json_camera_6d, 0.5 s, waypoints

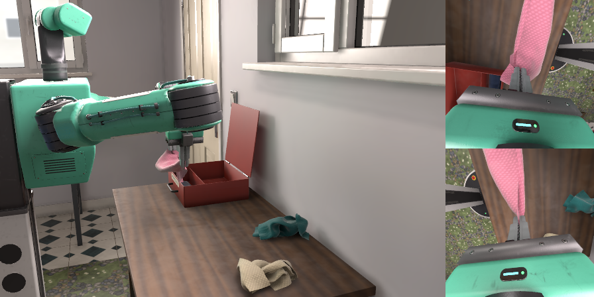R -124 45 1277, -5 91 41, 94 -9 32, 2. L -188 -4 1479, 8 100 3, -94 9 -33, 3. Base. Camera 618, -2 -97 -23
{"right": {"position": [-0.124, 0.045, 1.277], "rotation": [-0.327, -0.407, 0.853, 0.944, -0.092, 0.318], "gripper": 0.002}, "left": {"position": [-0.188, -0.004, 1.479], "rotation": [0.329, 0.001, -0.944, -0.941, 0.086, -0.328], "gripper": 0.003}, "base": [0.000, 0.000, 0.000]}

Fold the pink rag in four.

{"right": {"position": [-0.124, 0.045, 1.277], "rotation": [-0.328, -0.406, 0.853, 0.943, -0.092, 0.318], "gripper": 0.000}, "left": {"position": [-0.190, -0.005, 1.486], "rotation": [0.304, -0.205, -0.931, -0.941, 0.087, -0.326], "gripper": 0.006}, "base": [0.000, 0.000, 0.000]}
